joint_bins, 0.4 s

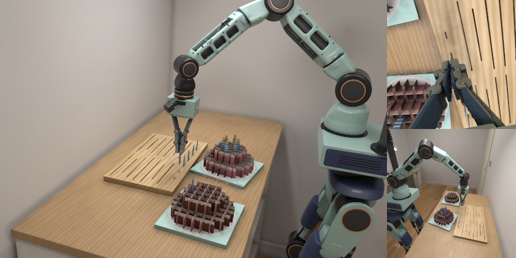R joints 6 46 32 93 -30 50 -52, 554 146 119, 2 0 -100, 100 -2 2, 1. Torso joints 433. Base. Camera 212 1281 669, 24 -90 -37, -96 -28 6

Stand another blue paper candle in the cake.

125 99 140 125 146 158 133 0 128 128 128 128
